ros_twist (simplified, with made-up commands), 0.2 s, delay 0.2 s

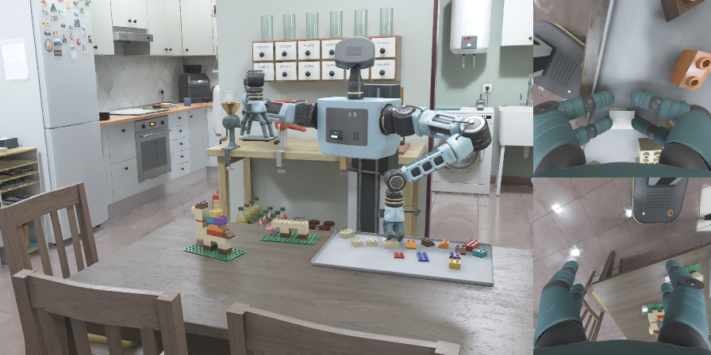R 291 -318 334, 0 0 -100, 0 100 0, 112, tips 19 -66 131, 19 66 131, -19 66 131, -19 -66 131. L 299 318 -3, 1 0 -100, 79 62 0, 16, tips 19 16 107, 19 -16 107, -19 -19 108, -19 20 108. Camera 1880 1183 609, -72 -66 -21, -67 74 -2

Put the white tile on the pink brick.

right_twist: {linear: {x: 0.001, y: -0.002, z: -0.001}, angular: {x: 0.00, y: 0.00, z: 0.00}}
right_gripper: {position: 0.112}
right_thumb: {thumb_x: 0.000, thumb_y: 0.000, thumb_z: 0.000}
right_index: {index_x: 0.000, index_y: 0.000, index_z: 0.000}
right_middle: {middle_x: 0.000, middle_y: 0.000, middle_z: 0.000}
right_ring: {ring_x: 0.000, ring_y: 0.000, ring_z: 0.000}
left_twist: {linear: {x: 0.033, y: -0.075, z: 0.000}, angular: {x: 0.00, y: 0.00, z: 0.00}}
left_gripper: {position: 0.016}
left_thumb: {thumb_x: 0.000, thumb_y: 0.000, thumb_z: 0.000}
left_index: {index_x: 0.000, index_y: 0.000, index_z: 0.000}
left_middle: {middle_x: 0.000, middle_y: 0.000, middle_z: 0.000}
left_ring: {ring_x: 0.000, ring_y: 0.000, ring_z: 0.000}
